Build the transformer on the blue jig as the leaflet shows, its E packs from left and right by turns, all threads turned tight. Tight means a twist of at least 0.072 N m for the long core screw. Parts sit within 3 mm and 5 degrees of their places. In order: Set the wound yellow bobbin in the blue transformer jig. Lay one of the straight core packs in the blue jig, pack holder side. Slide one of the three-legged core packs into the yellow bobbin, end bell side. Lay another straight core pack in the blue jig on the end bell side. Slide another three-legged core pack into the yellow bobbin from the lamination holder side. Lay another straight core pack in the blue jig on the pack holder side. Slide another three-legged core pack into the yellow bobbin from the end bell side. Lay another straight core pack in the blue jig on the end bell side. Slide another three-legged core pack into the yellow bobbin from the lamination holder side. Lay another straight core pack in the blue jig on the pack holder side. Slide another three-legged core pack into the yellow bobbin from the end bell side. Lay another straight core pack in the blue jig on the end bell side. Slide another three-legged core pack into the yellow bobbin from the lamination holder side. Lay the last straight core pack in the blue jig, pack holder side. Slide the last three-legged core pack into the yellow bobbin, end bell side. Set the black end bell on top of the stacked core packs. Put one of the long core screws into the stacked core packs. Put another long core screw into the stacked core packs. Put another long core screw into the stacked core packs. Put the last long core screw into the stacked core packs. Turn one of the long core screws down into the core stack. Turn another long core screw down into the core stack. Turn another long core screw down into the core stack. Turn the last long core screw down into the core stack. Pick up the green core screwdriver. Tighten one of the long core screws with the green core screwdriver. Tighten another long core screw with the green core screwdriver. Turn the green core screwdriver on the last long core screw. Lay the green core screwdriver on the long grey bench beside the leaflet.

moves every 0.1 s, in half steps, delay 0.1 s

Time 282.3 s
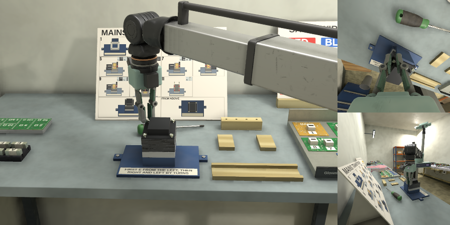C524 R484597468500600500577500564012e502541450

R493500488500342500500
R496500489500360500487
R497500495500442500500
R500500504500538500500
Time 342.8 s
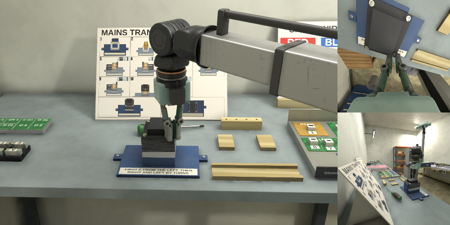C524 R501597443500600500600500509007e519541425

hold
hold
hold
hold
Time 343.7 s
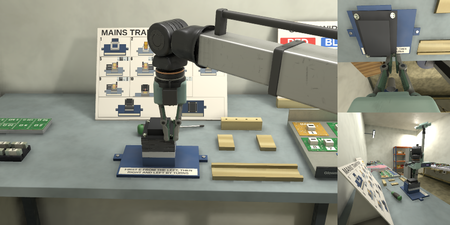C524 R501597443500600500599500515017e519541425

R511500508500344500500
R509500509500344500500
R506500511500344500500
R504500511500360500487
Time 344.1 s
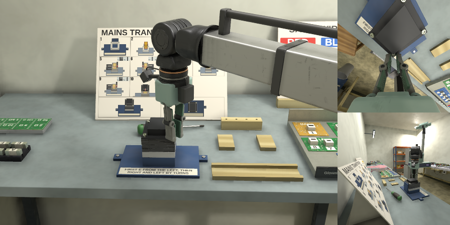C524 R503597444500600500552500586012e520541426

R502500504500442500500
R501500497500536500500
R498500492500610500500
R494500489500642500500
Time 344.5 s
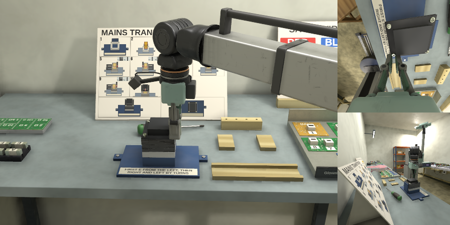C524 R503597444500600500529500596007e521541426

R492500490500654500500
R489500492500656500500
R488500495500656500500
R489500497500640500510
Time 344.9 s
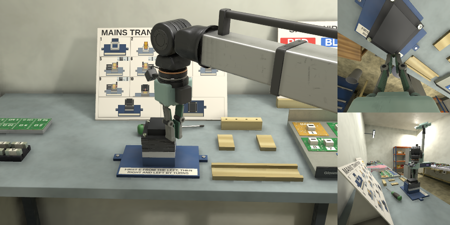C524 R502597443500600500591500541007e519541425

R495500498500558500505
R503500501498464501500
R510500501498390501500
R512500505500358500500
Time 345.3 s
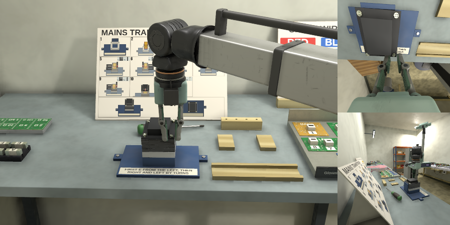C524 R501597443500600500599500517012e519541425

R511500508500346500500
R509500509500344500500
R507500512500342500500
R504500511500360500487
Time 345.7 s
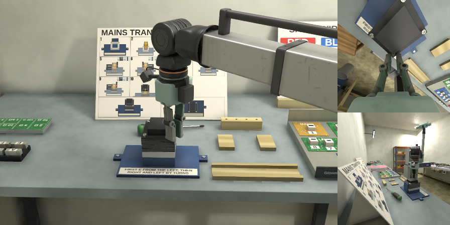C524 R503597444500600500561500579012e520541426

R500500504500442500500
R498500496500538500500
R498500492500610500500
R494500489500642500500
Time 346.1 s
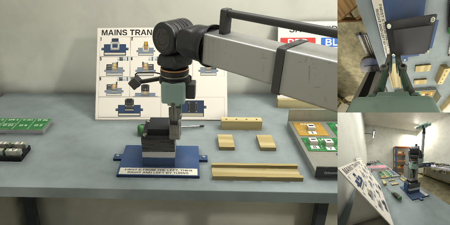C524 R503597444500600500529500596007e520541426

R492500490500652500500
R489500492500656500500
R488500495500658500500
R489500497500642500510
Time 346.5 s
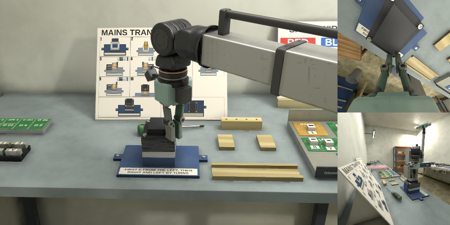C524 R502597443500600500591500541007e519541425

R496500500500558500505
R503500501500462500500
R508500502500390500500
R512500505500358500500
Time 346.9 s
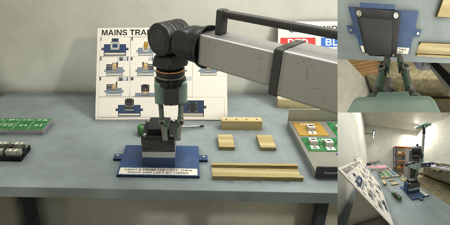C524 R501597443500600500599500517014e519541425

R511500508500346500500
R509500509500344500500
R506500511500342500500
R503500510500360500487
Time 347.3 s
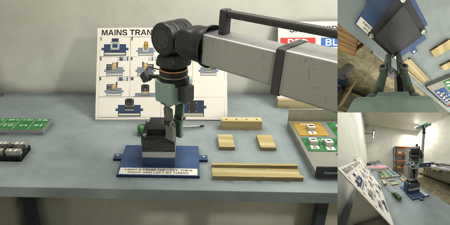C524 R503597444500600500552500586012e520541426

R502500504500442500500
R501500497500538500500
R498500492500610500500
R494500489500642500500
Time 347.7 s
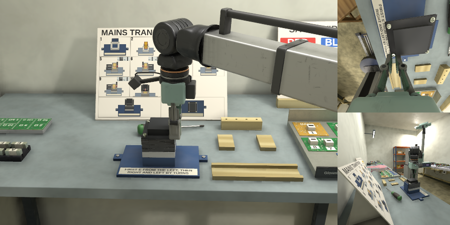C524 R503597444500600500529500596008e520541426

R492500490500652500500
R489500492500656500500
R488500495500656500500
R487500498500650500500
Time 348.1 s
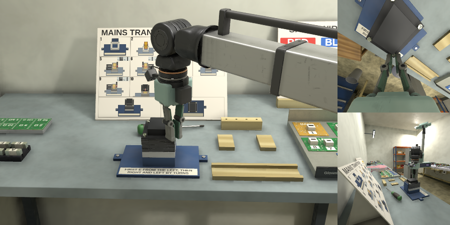C524 R502597443500600500586500551007e520541425

R490500499500608500500
R496500500500560500500
hold
hold
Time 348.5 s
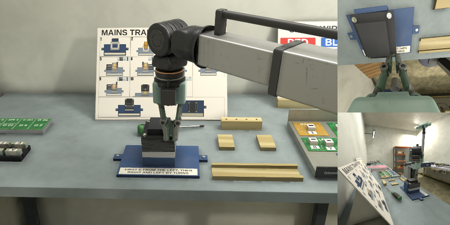C524 R500597443500600500599500486007e518541425

hold
hold
R504500500500450500510
R509500500500400500504
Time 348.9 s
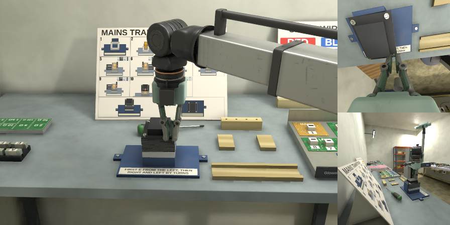C524 R500597443500600500599500483007e518541425

R510500501500362500500
R512500505500350500500
R511500508500346500500
R509500509500344500500
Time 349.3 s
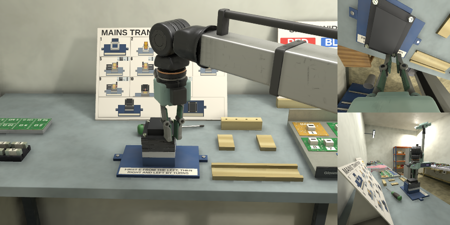C524 R502597443500600500589500546012e519541425

R506500511500342500500
R503500510500358500488
R500500504500442500500
R499500498500538500500
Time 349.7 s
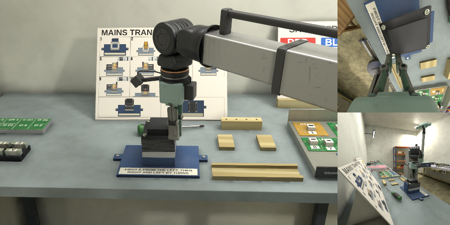C524 R503597445500600500522500598008e521541427

R496500493500610500500
R494500489500642500500
R491500491500654500500
R489500492500656500500
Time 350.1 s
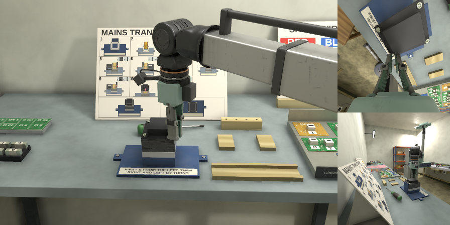C524 R502597443500600500565500576007e520541426

R488500495500656500500
R489500497500640500510
R496500500500558500505
R503500501500464500500
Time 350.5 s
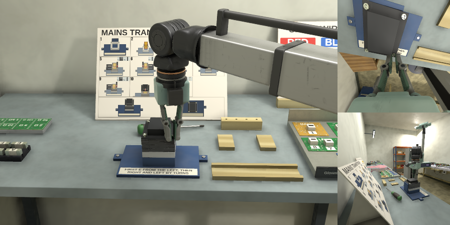C524 R501597443500600500599500510007e519541425

R508500502500390500500
R512500505500358500500
R511500508500346500500
R509500509500344500500
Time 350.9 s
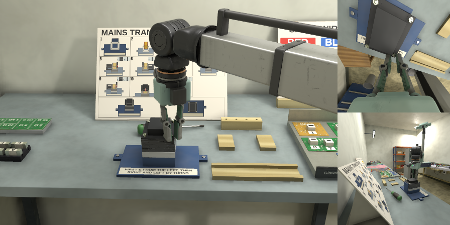C524 R502597443500600500583500555012e520541425

R506500511500342500500
R505500509500360500487
R502500504500442500500
R500500496500538500500
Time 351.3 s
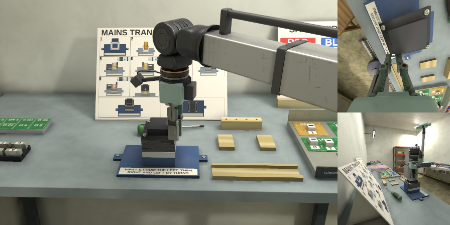C524 R503597445500600500515500599012e521541427

R495500491500610500500
R494500489500642500500
R491500491500652500500
R489500492498656501500
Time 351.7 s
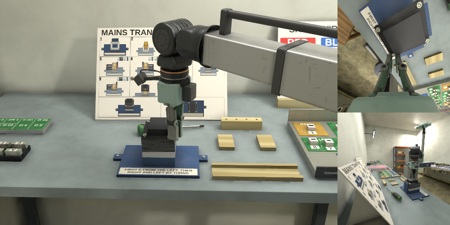C524 R502597443500600501565500576007e520542425

R488500495498656501500
R487500498498640501510
R496500500500558500505
R503500501500464500500
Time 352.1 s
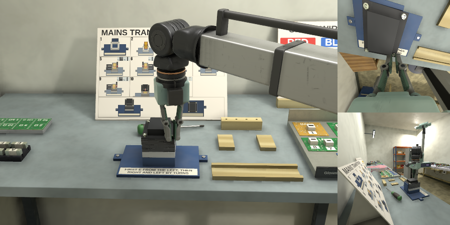C524 R501597443500600500599500510007e519542425

R508500502500390500500
R512500505500358500500
R511500508500346500500
R509500509500344500500
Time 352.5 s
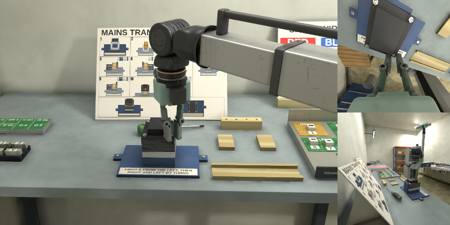C524 R502597443500600500589500546012e519541425

R506500511500344500500
R504500511500360500487
R502500504500442500500
R500500496500536500500
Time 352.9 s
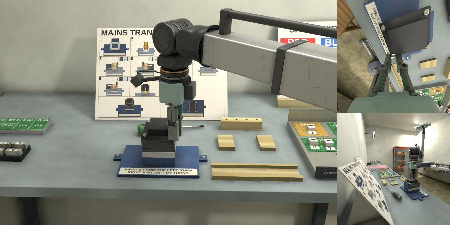C524 R503597445500600500523500597012e521541427

R497500490500610500500
R494500489500642500500
R491500491500652500500
R489500492500656500500
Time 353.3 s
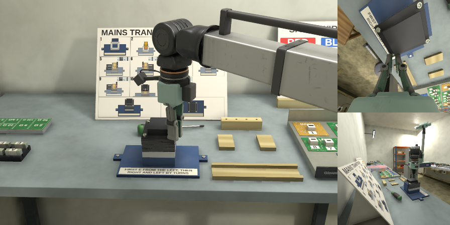C524 R502597443500600500565500576007e520542425

R488500495500658500500
R487500498500650500500
R491500500501608502500
R496500500501560502500
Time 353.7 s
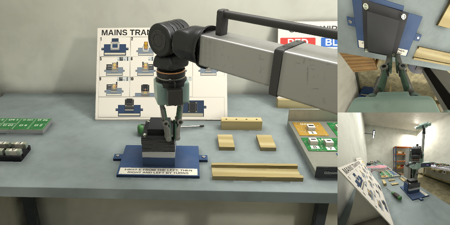C524 R501597443501600500600499509007e518542425

hold
hold
hold
hold
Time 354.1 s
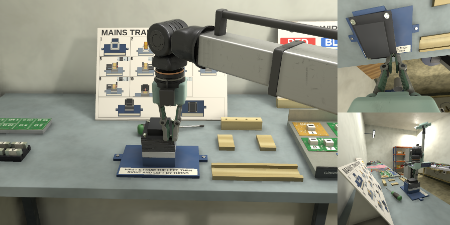C524 R500597443500600500599500483007e518542425

R504500500500450500510
R507500501500400500505
R511500503500362500500
R512500505500350500500
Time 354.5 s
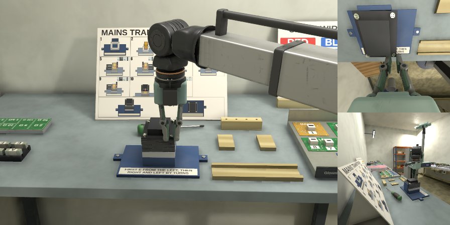C524 R501597443500600500600500505013e519542425

R511500508499346498500
R509500509499344498500
R506500511500342500500
R503500510500358500487
